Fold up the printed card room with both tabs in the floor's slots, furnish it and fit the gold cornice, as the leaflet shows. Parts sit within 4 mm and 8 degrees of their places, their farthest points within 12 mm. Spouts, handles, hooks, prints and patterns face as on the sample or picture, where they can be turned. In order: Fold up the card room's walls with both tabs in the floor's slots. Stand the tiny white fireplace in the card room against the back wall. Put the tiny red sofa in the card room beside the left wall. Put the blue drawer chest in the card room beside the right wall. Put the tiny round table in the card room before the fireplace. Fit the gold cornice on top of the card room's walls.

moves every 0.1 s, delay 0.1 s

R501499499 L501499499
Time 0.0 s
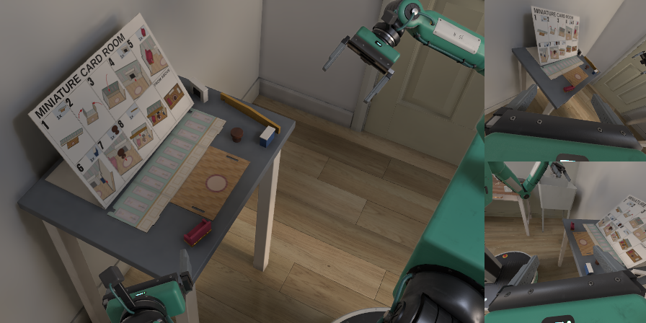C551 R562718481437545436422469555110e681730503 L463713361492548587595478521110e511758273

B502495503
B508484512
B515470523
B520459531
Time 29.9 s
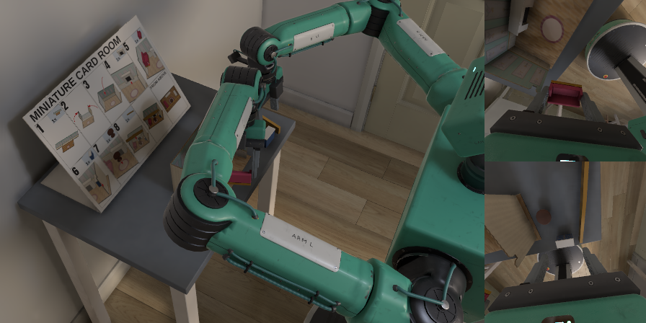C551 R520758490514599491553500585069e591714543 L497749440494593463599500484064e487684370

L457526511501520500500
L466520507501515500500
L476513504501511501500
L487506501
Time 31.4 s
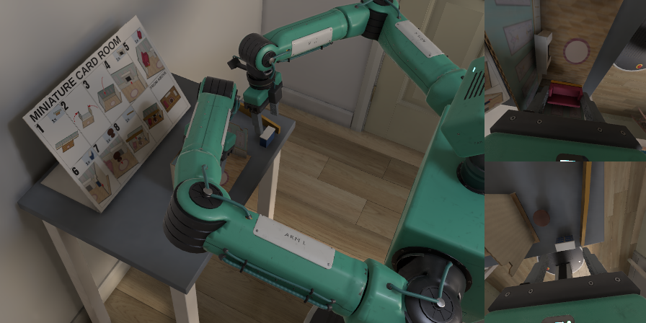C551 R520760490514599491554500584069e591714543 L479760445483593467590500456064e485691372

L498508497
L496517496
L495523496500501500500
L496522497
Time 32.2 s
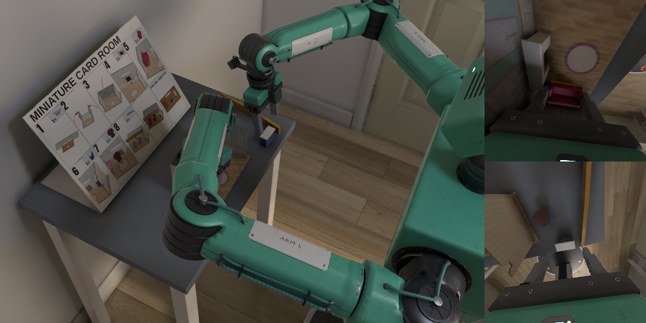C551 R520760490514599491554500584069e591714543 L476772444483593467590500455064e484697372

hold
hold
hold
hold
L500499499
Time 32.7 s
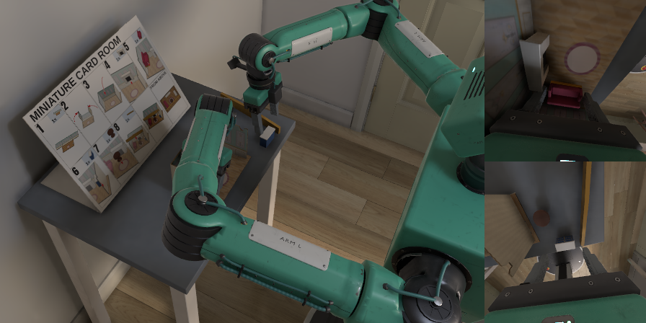C551 R520760490514599491554500584069e591714543 L476772443483593467589500455074e484697372

hold
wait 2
R500508499500500500494 L503489502
R500516500500500500493 L506479505
R501521500 L507471507e506484506
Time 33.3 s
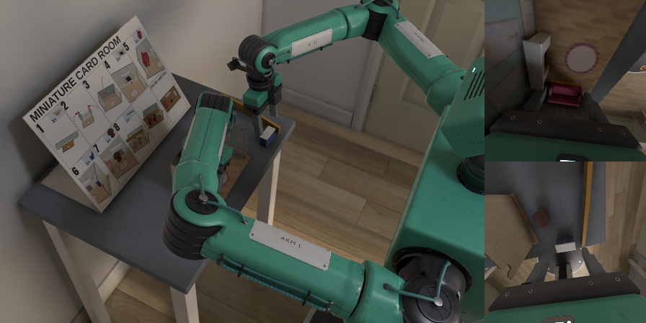C551 R520762490514599491554500584062e591715543 L477769444483593467590500455074e484697372

R502521499 L507467507
R502516498 L504458504
R501509498500500500478 L501453500
L500458498
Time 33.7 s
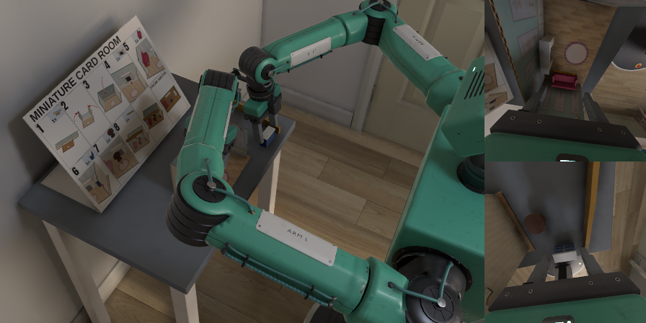C551 R520770490515598491554500584046e591719543 L479752447483593467589500455074e487686373

L501471498e507481500
L500485499e506487502
hold
R500500499500500500490
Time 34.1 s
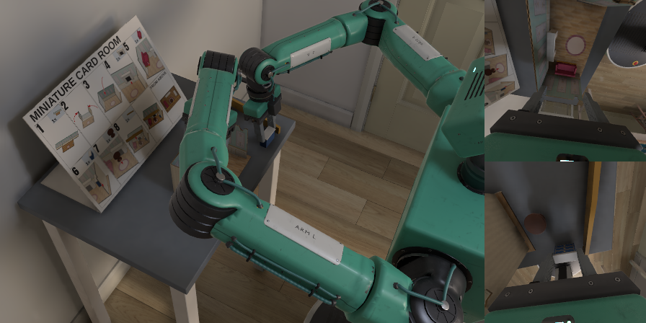C551 R520770490515598491554500584046e591719543 L479744447483593467589500455074e489681373

hold
L501500498501499500500
R500495497500499500500 L503499494506496501500
R500489495500497500500 L504499488511493501497
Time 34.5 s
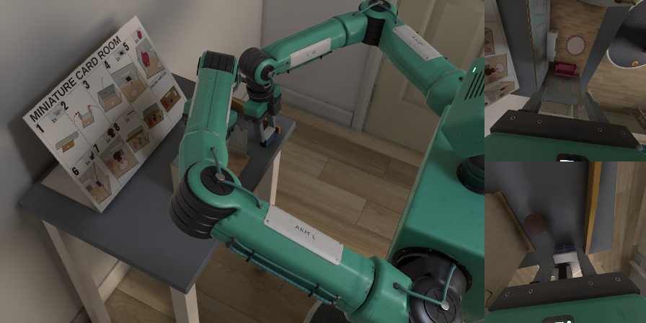C551 R520770490515598491553500585046e591719543 L479744447483593468590501456074e489681372

R498484489501493500500 L506498483517489500500
R497484483501488500500 L507498481521486500497
R495485478501484500500 L507499480522485501500
R495485476501481500500 L507499481522485501500
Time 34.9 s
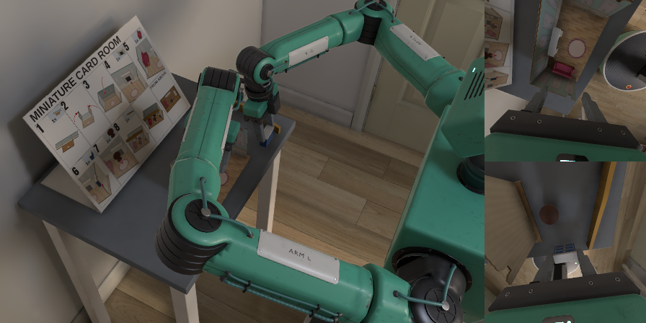C551 R519764485516599493542500591046e587717541 L482744440485598490596512474069e485680356

R495485474501480500500 L506498482523485500500
R494485473501480500500e477489487 L506497483523485500497
R494486473500480500500e477479485 L506497483522485500500
R494485474500479501500e478477484 L506496483522486500500
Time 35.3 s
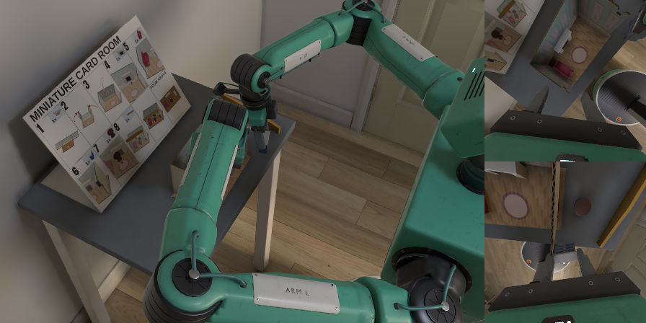C551 R516758473517599500510498599046e576710534 L484743432481596522598518504066e483684328

R494485475501479501500e478484483 L505496482522486501500
R494486475501480500500e478485482 L505496482522485501497
R493487477501480500500e480484482 L505496482523485500500
R492489480500480501500e483483483 L504495482523485500500
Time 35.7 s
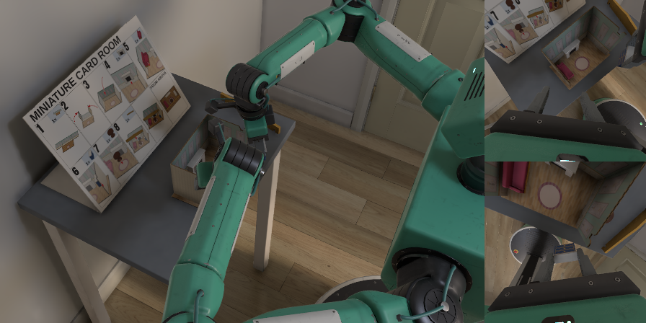C551 R514753464516599505484497599046e569705529 L486742426473586544595516527063e484688313

R491493485500480501500e486487485 L504494481522485501500
R490496491501480500500e487494487 L505494481521486501497
R488502501501480500500 L505495484518488500500
R485507509500479501500 L504496487514491500500
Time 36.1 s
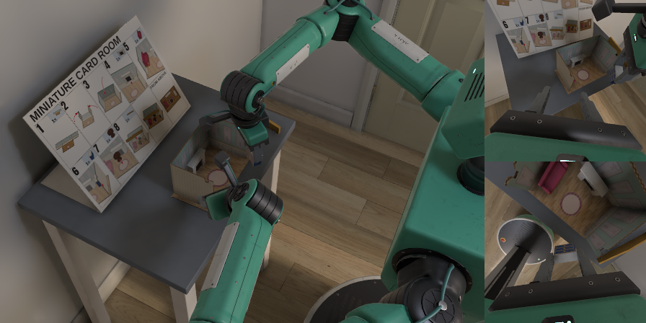C551 R509750458513599511455496589046e563699523 L488740417461568562587505550060e489697295

R483512516500479501500 L503497494508495500500
R482514519501480501500
R482514520501480500500
R482513520501480500500
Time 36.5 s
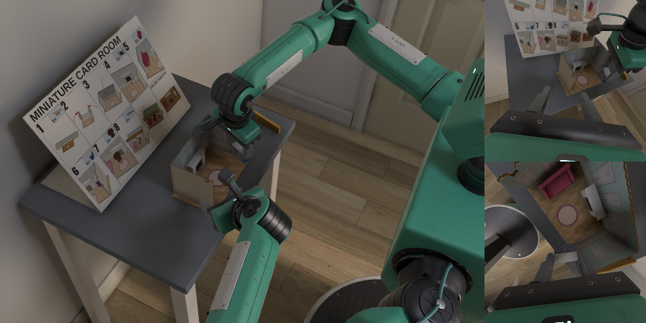C551 R501756464509598515431495572046e562702522 L488739415456561566583499556060e492702289

R484513518501481501500 L501499500
R486512516501483501500
R489509514500486501500
R491506510500490501500
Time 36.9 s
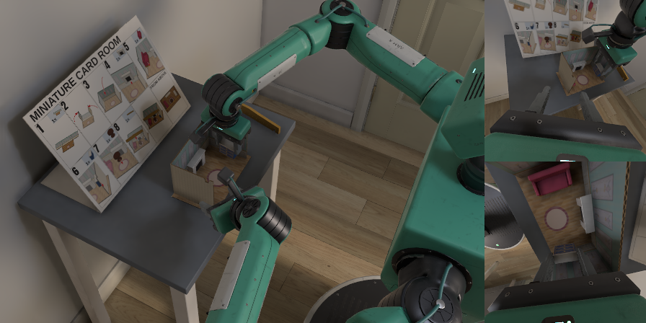C551 R494761472505598518414495551046e562705522 L488739415457562566583499556060e492702289

R496503506500495501500
R499501502501498500500
R501499500
R501499500500500500500
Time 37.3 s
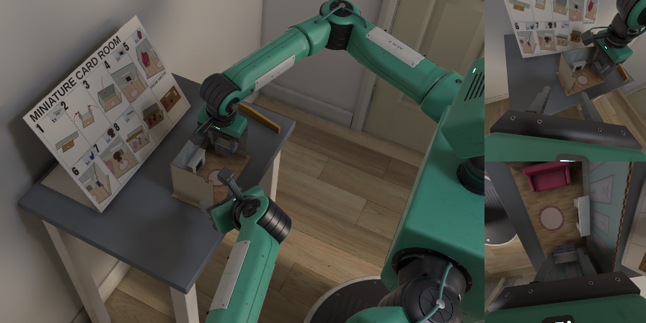C551 R492763474503598519411494545046e562706523 L488739415457562566583499556060e492702289

R502499500
hold
hold
L502500502
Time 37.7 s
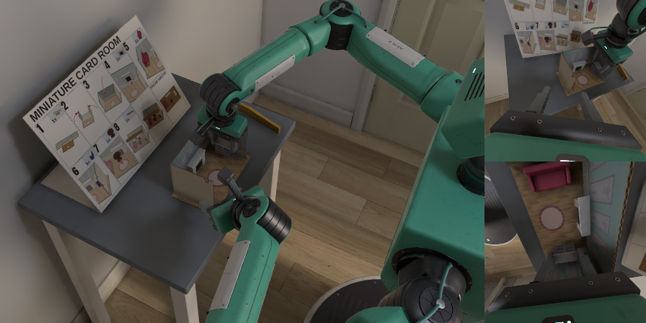C551 R492763474503598518411494545046e562706523 L488739415457562566583499556060e492702289

hold
hold
hold
R501503503
R500508506500500501500
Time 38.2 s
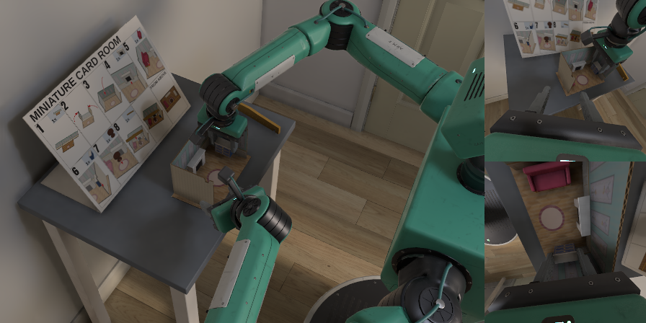C551 R492763474503598518411494545046e562706523 L488739416457562566583500556060e491702289

R500511507 L501499500
R501511505
R501509503
R501506501
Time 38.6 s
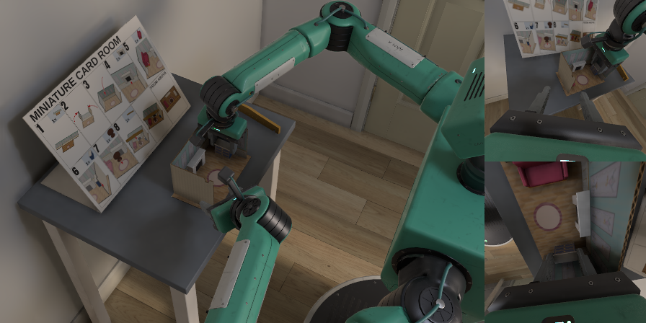C551 R492767476502598518411494545046e563709524 L488739415457562566583499556060e492702289

hold
R501500500500500500510
hold
hold
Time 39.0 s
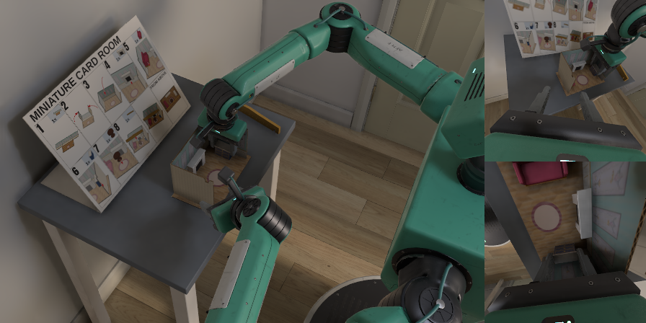C551 R492769476502598518411494545054e563709524 L488739415457562566583499556060e492702289

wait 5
R502499501
hold
hold
hold
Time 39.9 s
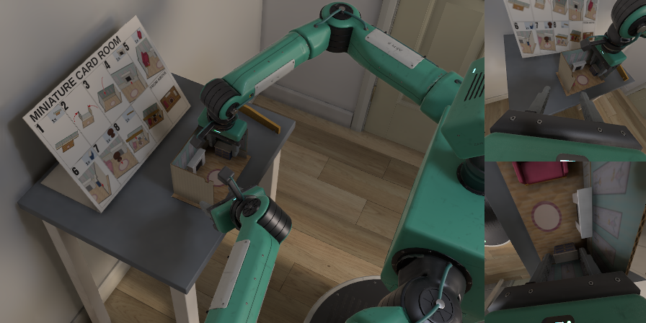C551 R492769476502598518411494545056e563709524 L488739415457562566583499556060e492702289

R502491498500501501500
R505483494499502502500
R515484486496506506500
R527491478492510511500
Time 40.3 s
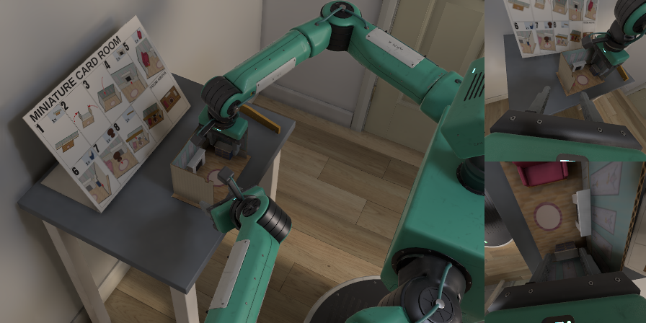C551 R493766475501598518412493546056e564708525 L488739415457562566583499556060e492702289

R535497474489514515500
R537498472487516517500e530507522
R537499474487517517500e531509522 Le500497502
R536499480487517516500
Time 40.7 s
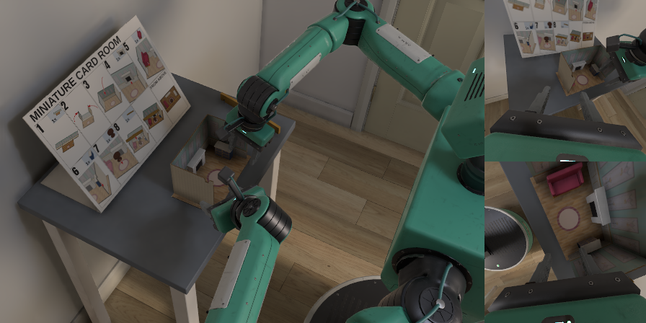C551 R505764465483598505424484563056e574710533 L488739415457562566583499555060e492702289

R532499497487517517500
R526498515487517517500
R518498530487516517500
R507498537487516517500
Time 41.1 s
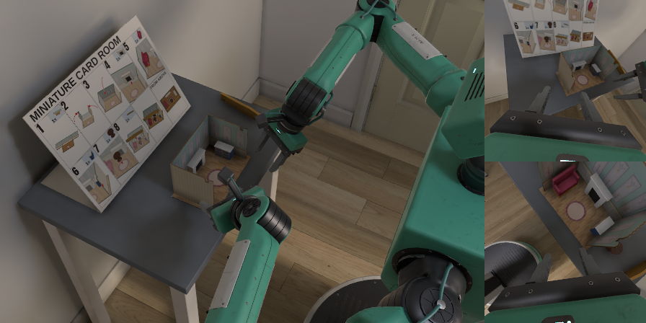C551 R518763463459591494447482583056e592716544 L488739415457562566583499555060e492701289

R492500539487517517500
R478500538487517517500
R470501537488516517500e527515502
R468501534489515516500e518514501
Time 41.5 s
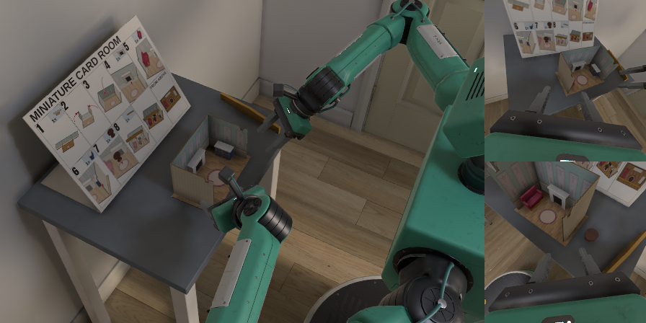C551 R514763481434575490476491597056e618725551 L489739416457562566583500556060e492701289

R475501526491512512500e510513500
R483500517494508509500e504510499
R491499508
hold
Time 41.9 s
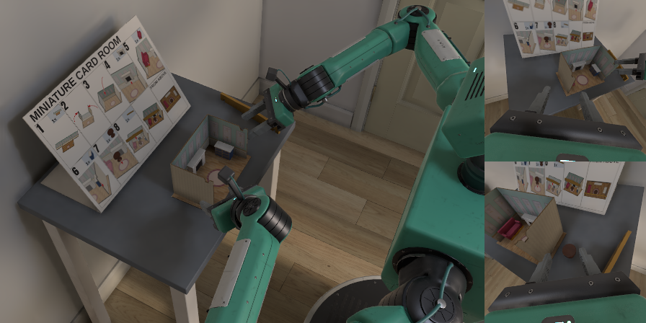C551 R505764491423563493491500600056e621729550 L488739416457562566583500556060e492701289

hold
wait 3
R500499499
hold
R500499499
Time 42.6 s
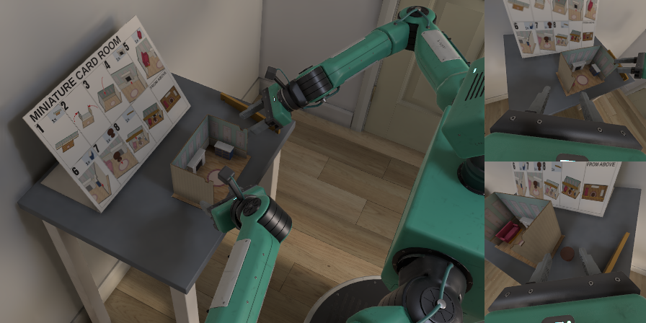C551 R504764491422562493491500600056e621729550 L488739416457562566583500556060e492701289

hold
hold
R496506500500500500494
R491513501500500500493
R489518501
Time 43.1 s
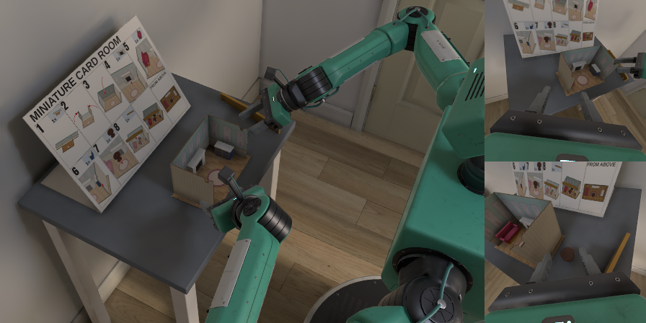C551 R503765491422562493491500600051e620730550 L489739416456562566583500556060e492701289

R489517500
R492512499
R495507499
R499503499
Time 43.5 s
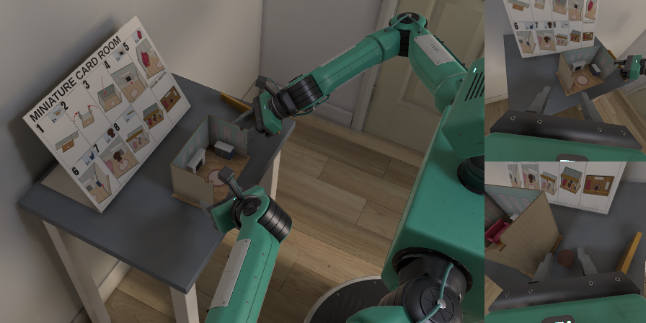C551 R498772491422562493491500600049e617734549 L488739416457562566583500556060e492701289

hold
hold
R500499500500500500478
hold
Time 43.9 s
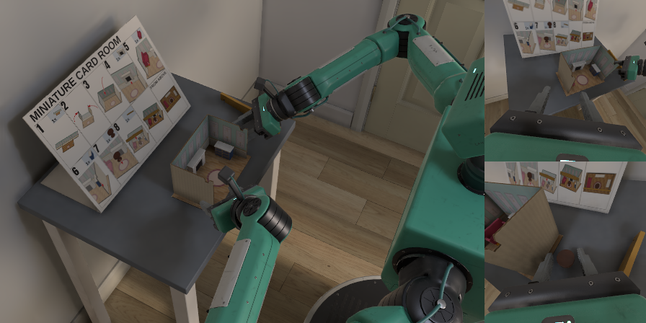C551 R498773491422562493491500600049e616734549 L488739416457562566583500556060e492701289

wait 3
R501499500500500500492
hold
hold
R501499499
R501498499
R503492498
R507486497500502500500
